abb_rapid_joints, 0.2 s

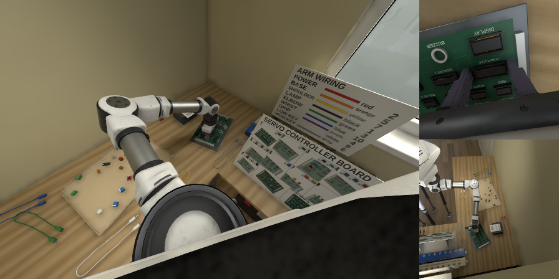R joints -30 96 114 102 88 65 59, 706 -149 37, -1 0 -100, -77 64 0, 54. Torso joints 687. Base. Head -15 55. Camera 240 -19 688, 56 -15 -82, -26 -97 0
MoveAbsJ [-29.6,96.1,114.2,102.2,88.3,65.1,58.8], vmax, fine, tool0;
g_MoveTo 53.9;
Set_torso [687.2];
Set_base [0.0,0.0,0.0];
Set_head [-15.0,54.9];

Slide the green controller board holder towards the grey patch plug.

MoveAbsJ [-29.8,96.9,113.4,102.6,87.5,65.7,59.0], vmax, fine, tool0;
Set_base [-0.2,0.2,0.0];
